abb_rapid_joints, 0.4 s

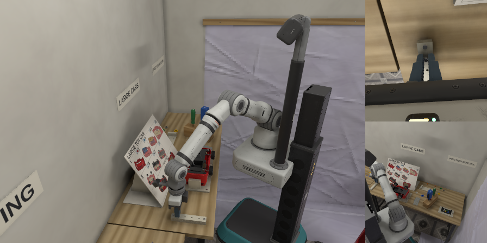R joints -83 55 70 0 54 52, 145 676 37, 0 0 -100, 50 -87 0, 8. Torso joints 482. Camera -390 1251 867, 58 -68 -45, -76 -64 -2
MoveAbsJ [-82.6,55.4,70.1,0.2,54.1,52.5], vmax, fine, tool0;
g_MoveTo 8.0;
Set_torso [481.7];

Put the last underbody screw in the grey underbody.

MoveAbsJ [-82.7,53.8,70.0,0.1,56.0,52.6], vmax, fine, tool0;
g_MoveTo 5.7;
